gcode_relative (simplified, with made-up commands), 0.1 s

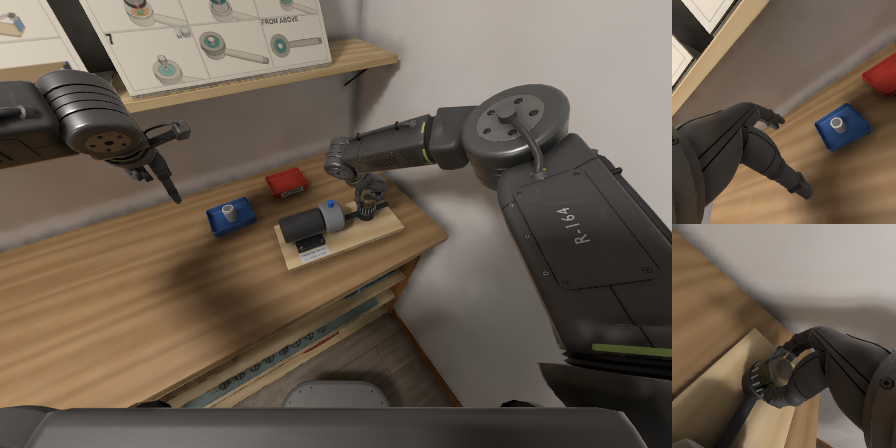R 599 -92 87, 0 0 -100, 45 -89 0, 49, tips 12 8 105, 20 70 106, 5 69 105, -8 34 55, -18 32 50. L 477 335 246, 0 -1 -100, -78 -63 0, 81, tips 13 11 103, 20 -89 104, 5 -90 105, -8 -34 56, -18 -33 50. Base. Head 0 50. Camera 131 2 545, 64 0 -77, 0 -100 0

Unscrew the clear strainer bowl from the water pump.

T1 G91 G1 X0.0 Y0.0 Z0.0 A0.1 B0.0 C-0.6 S47.4
T1 M100 (thumb) -0.3 2.2 0.0
T1 M100 (index) -0.8 2.9 0.0
T1 M100 (middle) -1.0 -1.7 0.1
